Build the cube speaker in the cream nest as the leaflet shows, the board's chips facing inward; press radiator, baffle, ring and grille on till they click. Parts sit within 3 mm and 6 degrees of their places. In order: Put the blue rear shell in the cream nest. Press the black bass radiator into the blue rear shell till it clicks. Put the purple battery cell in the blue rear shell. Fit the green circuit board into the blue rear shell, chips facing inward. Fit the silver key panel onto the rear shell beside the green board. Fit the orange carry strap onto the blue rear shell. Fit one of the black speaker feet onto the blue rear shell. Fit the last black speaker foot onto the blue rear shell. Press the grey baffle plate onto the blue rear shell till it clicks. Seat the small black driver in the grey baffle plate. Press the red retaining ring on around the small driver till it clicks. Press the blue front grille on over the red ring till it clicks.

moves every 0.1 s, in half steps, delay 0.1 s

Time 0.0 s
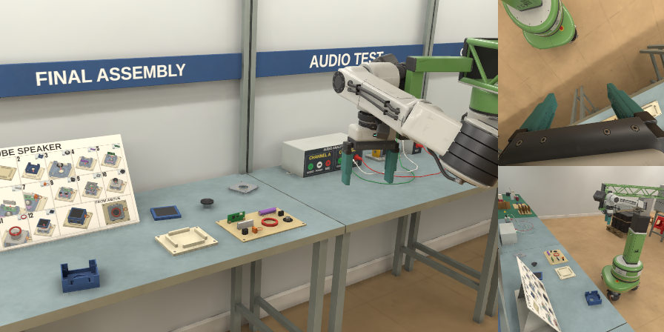C519 R568604536500600500402500481094e593562459

hold
B502501502
B507503506
B514505512
B521508518
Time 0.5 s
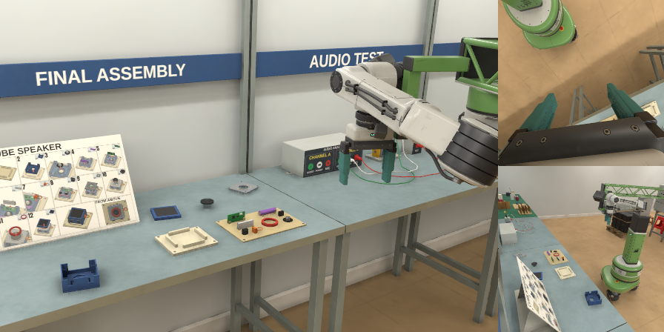C519 R565604536500600500402500480094e592562459

B527511523
B532514528
B536516532
B540517535
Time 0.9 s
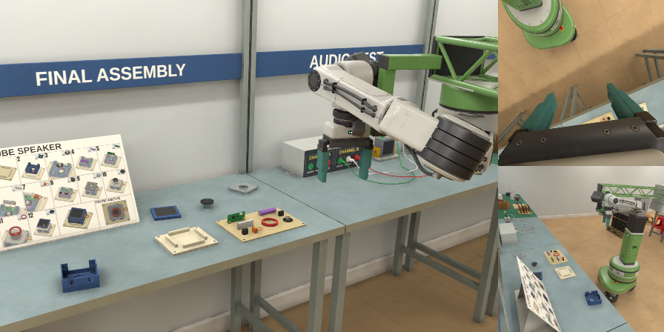C519 R552604541500600500404500472094e585562465

B544519538
B546520540
B547520541
B546520540
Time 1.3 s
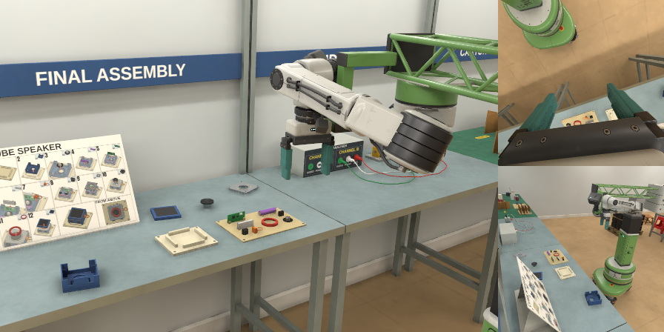C519 R530604545501600500408500461094e572562474

B545519539
B543518538
B539517535
B535515531
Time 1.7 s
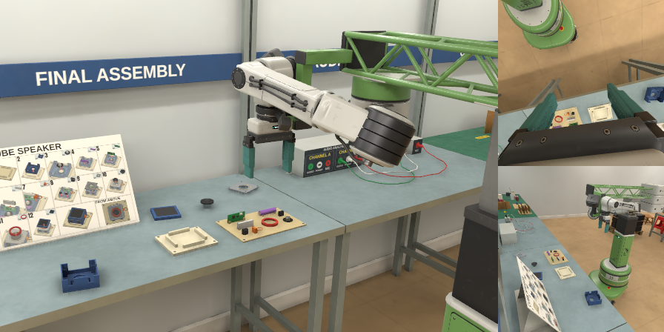C519 R509604547501600500413500451094e558562481

B530513526
B525510521
B518508516
B511505510
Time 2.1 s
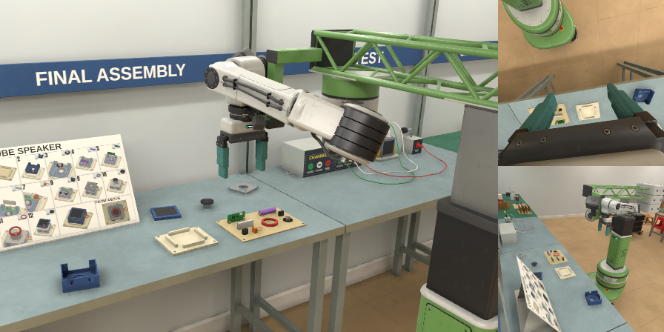C519 R494604547501600500417500444094e548562485

B505502504
hold
hold
hold
hold
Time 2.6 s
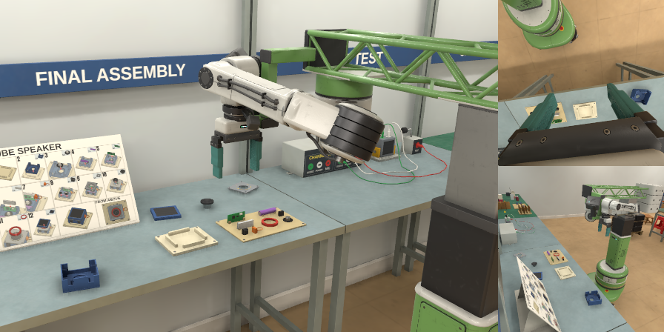C519 R492604546501600500418500443094e546562486

R481512499500510500460
R458526498500524500460
R432542499500538500460
R415552497500546500500e427542506
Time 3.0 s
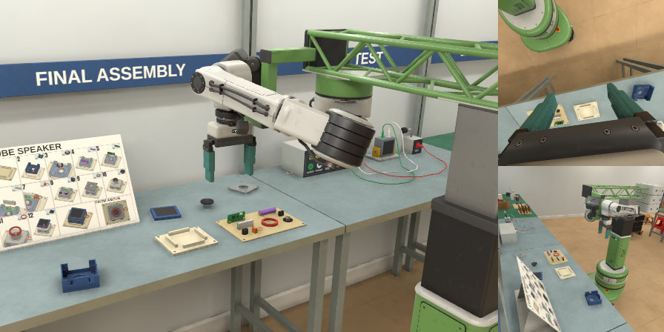C519 R486608546501600500412501453094e542565486

R406560495500552500500e428542510
R404560495499554502460
R402560496499554502460
R402560496500552502460
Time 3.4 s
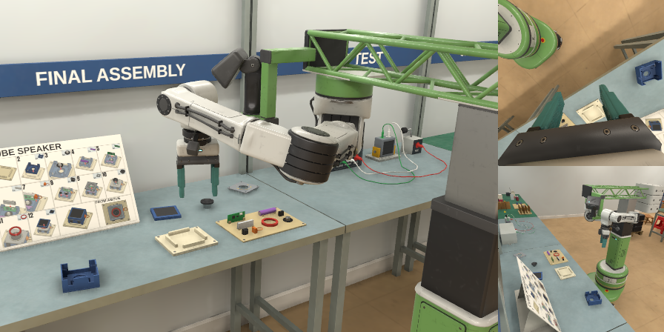C519 R470619546501600500401501483067e527574488

R402560496500552502467e438532524
R402560496499554502500
R402558496499554502500
R402560496500554502500
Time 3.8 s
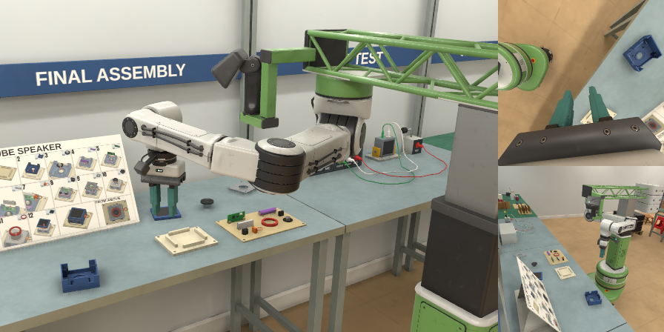C519 R447633545501600500404501526027e513582494

R402560496500554502500
R402560496499554502500
R402560496499554502500e440520548
R402560496500554502500
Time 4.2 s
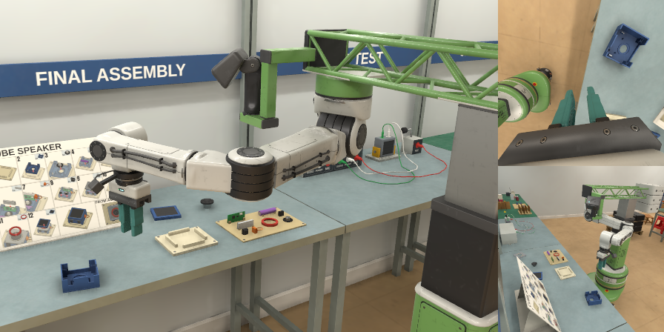C519 R426646545501600500421501561025e499589502

R402558494500552502500
R404560495500552502500
R412560495499550502500
R427560496499544502500
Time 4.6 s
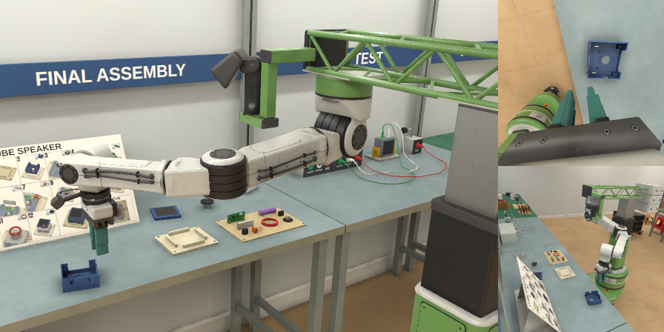C519 R407658544501600500449500586025e486594516

R450554496499528502500
R471548499500512502500
R485540500
R492534500
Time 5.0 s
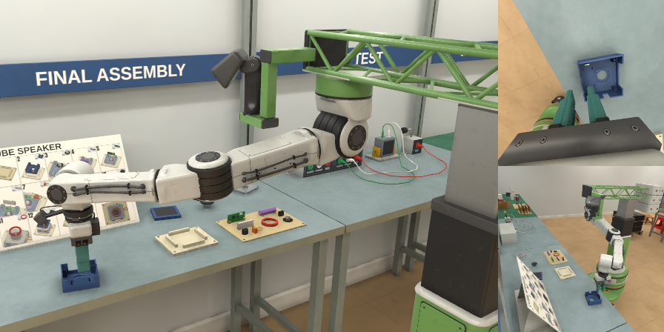C519 R397670544501600500464500593025e478600529

R496520499
R498508500
hold
hold
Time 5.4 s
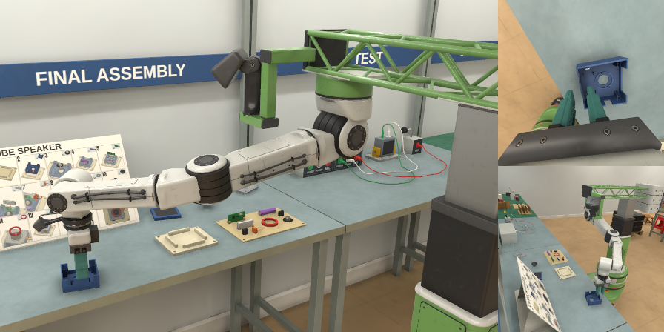C519 R397674544500600500464500593025e477603531

hold
R496510499500500502500
R494522500
R496530501
R498526500
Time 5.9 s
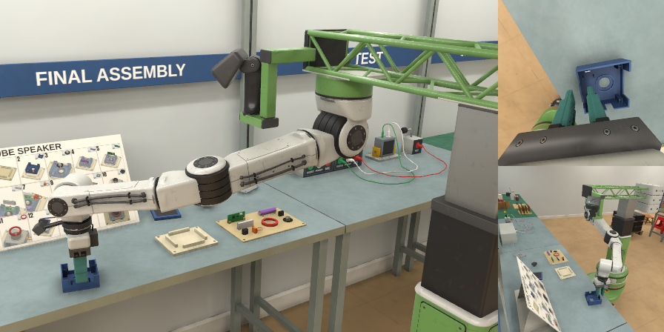C519 R396677544500600500464500593025e477604532

R500516498
R500506500
hold
R500500500500500500475
hold
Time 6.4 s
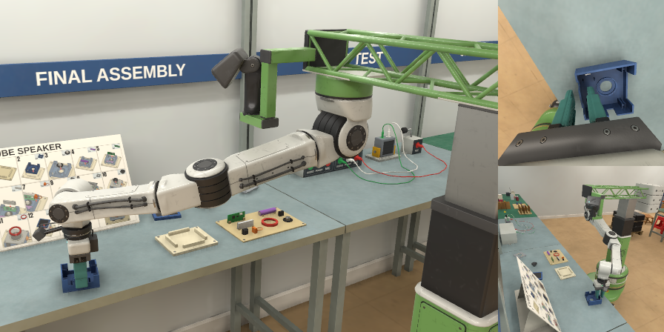C519 R396680544500600500464500593025e477606533

hold
hold
hold
hold
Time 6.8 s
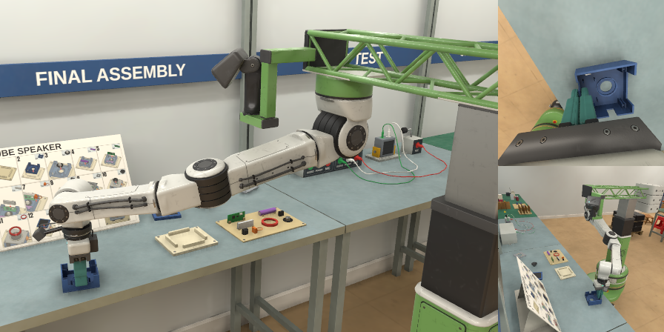C519 R396680544500600500464500593003e477606533

R500496500
R502478501e501482489
R508456508
R527446526500498500500
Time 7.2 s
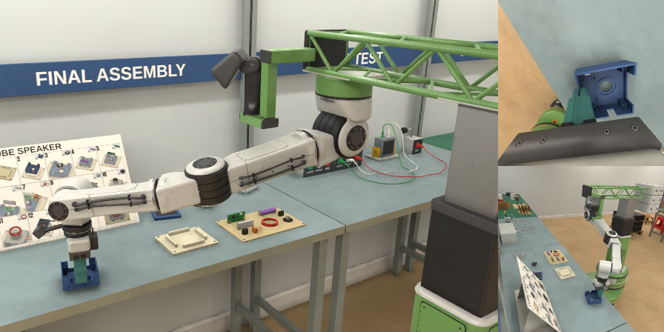C519 R396678544500600500464500593002e477605533

R549450547500496500500
R566466564500494500500
R576482574500492500500e529494458
R582492578501492498500e527498466
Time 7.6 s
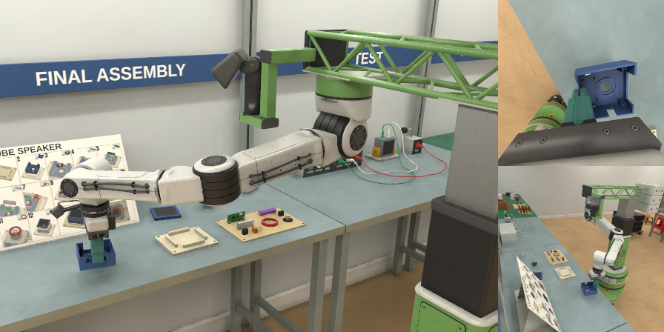C519 R405669552499600499462500592002e482600523

R582492580501492498500e519500477
R582494580501492498500e515504484
R580494581502490500500e508506492
R580492579502490500500e503504497
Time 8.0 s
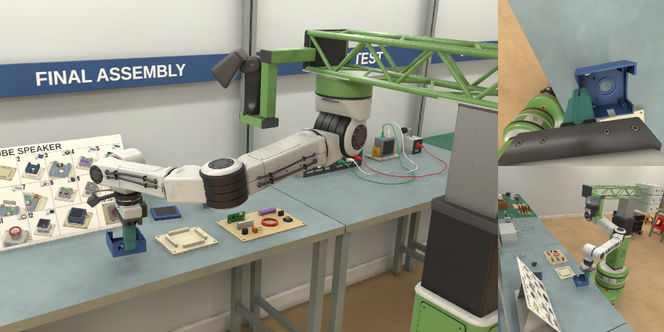C519 R422667569499600499457500590002e486600517

R580492581500492498500e499504502
R582492580500492498500e492504510
R582494580502492500500e489506515
R580494579502492500500
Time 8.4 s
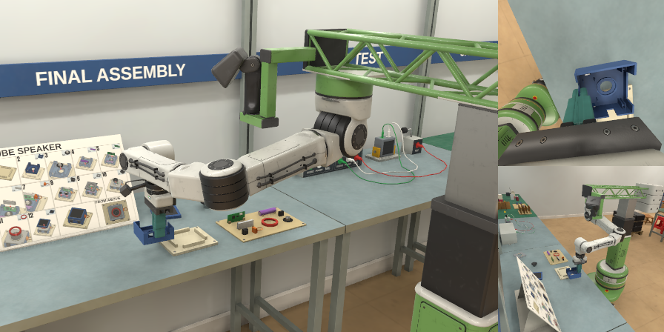C519 R441665587499600499450500587002e486601517

R577494575500492498500
R568502565500492498500
R554512552
R535522534502496500500
